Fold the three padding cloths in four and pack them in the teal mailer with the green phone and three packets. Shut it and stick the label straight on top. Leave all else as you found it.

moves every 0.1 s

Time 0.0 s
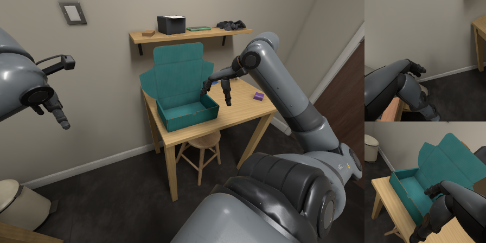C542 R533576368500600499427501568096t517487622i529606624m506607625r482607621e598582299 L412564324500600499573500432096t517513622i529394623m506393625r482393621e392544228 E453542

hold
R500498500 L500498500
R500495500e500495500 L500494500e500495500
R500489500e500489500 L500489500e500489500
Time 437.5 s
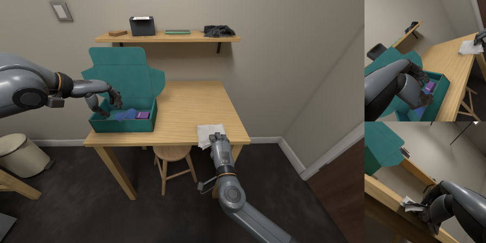C542 R532615340499553585499415553008t517536624i525562625m506558625r487555621e599615227 L440573342512598517445521419029t517476623i526430625m506431625r485431621e376532236 E500542

R500502499t500506500i500496500m500495500r501494499
R500502499t500506500i500495500m500495500r501494499
Rt500506500i500495500m500494500
Rt500507499i499495500m500493499
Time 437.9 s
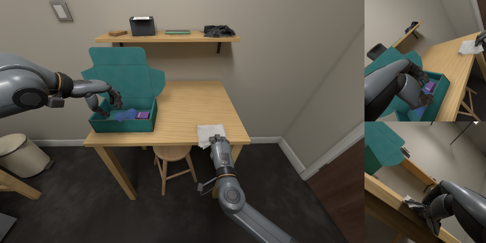C542 R532616340499553585499415553000t517539625i524558625m506554626r487549621e599615227 L440573342512598517445521419029t517476623i526430625m506431625r485431621e376532236 E500542

Rt500504499i499494500
Ri499493499m500497498
Ri499491498
Rt502518495i499492497m500493497
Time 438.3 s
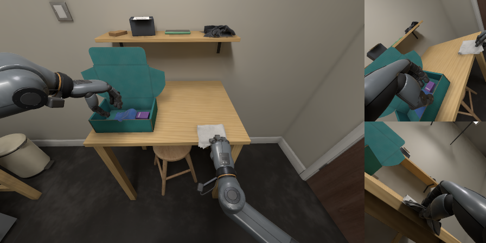C542 R532616340499553585499415553000t516537626i524554626m506553626r487548621e599615227 L440573342512598517445521419029t517476623i526430625m506431625r485431621e376532236 E500542

Rt503529489i499487494m500490495
Rt505537484i499482492m500487494
Ri498481491
R500497501
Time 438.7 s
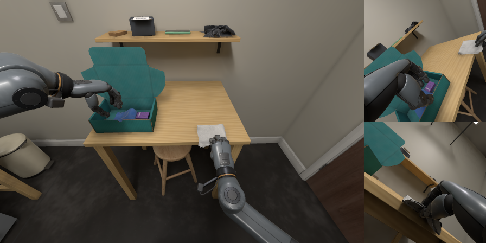C542 R532616340499553585499415553000t516539625i524554626m506554627r487548621e599615227 L440573342512598517445521419029t517476623i526430625m506431625r485431621e376532236 E500542

R500492502
R500488503e502499505
R500487504
R500486505
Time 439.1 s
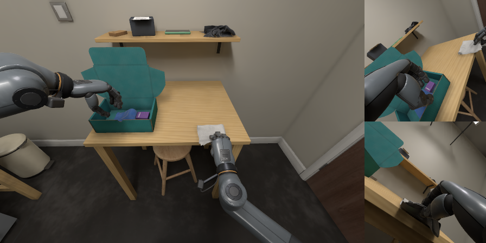C542 R532612341499553585499415553000t516539625i524554625m506554627r487548621e599615229 L439573342512598517445521419029t517476623i526430625m506431625r485431621e376532236 E500542

R500484506
R500482506500498500500
R500482507499496500500
R501481508499495500500
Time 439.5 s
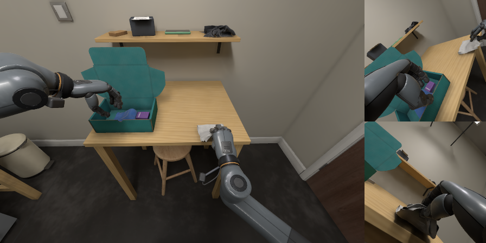C542 R532604344497553585498415553000t516539625i524554625m506554627r487548621e599615232 L440573342512598517445521419029t517476623i526430625m506431625r485431621e376532236 E500542

R501482509499495500500
R500481509499494500500
R499481510499494500500
R500480510499493500500e514487517
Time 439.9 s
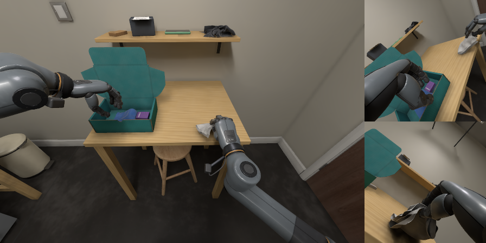C542 R531596348489555583493416554000t516539625i524554625m506554627r487548621e603612237 L440573342512598517445521419029t517476623i526430625m506431625r485431621e376532236 E500542

R500480509499492499500
R500480509498490499500
R499480509497487499500
R499481508497485499500
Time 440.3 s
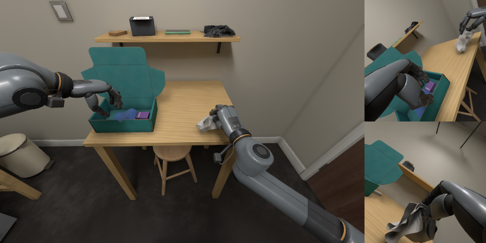C542 R531588352477558578483418555000t516539625i524554625m506554627r487548621e611603245 L439573342512598517445521419029t517476623i526430625m506431625r485431621e376532236 E500542

R499481508498485499500
R498481508498485499500
R497482508497485498500
R497483508497486498500
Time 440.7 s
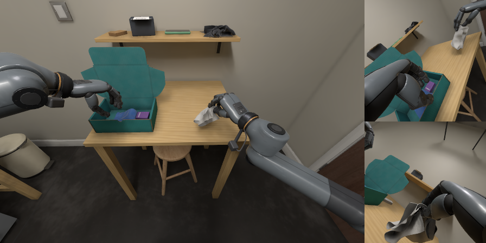C542 R529580356461561569469421553000t516539625i524554625m506554627r487548621e619588251 L439573342512598517445521419029t517476623i526430625m506431625r485431621e376532236 E500542

R497483507498486499500
R497485507498485499500
R496486507498485498500
R495487508498485498500
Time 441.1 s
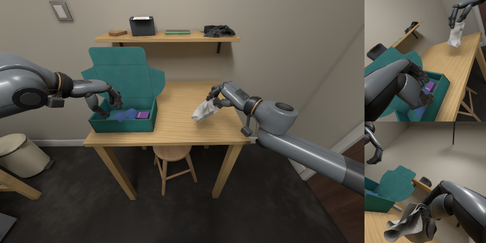C542 R527573359449564557456424547000t516539625i524554625m506554627r487548621e623572257 L439573342512598517445521419029t517476623i526430625m506431625r485431621e376532236 E500542

R495489508498484498500
R495490508498484497500
R496491507498486497500
R496492506498487498500
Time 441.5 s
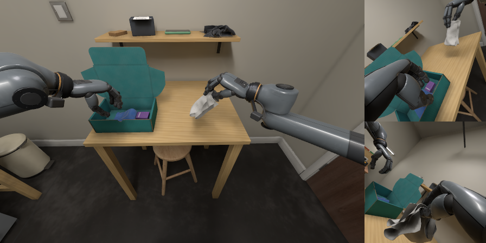C542 R525569362440568542444427538000t516539625i524554625m506554627r487548621e622559265 L439573342512598517445521419029t517476623i526430625m506431625r485431621e376532236 E500542

R495493505498488498500
R495494505499490498500
R496495504499491498500
R498497503
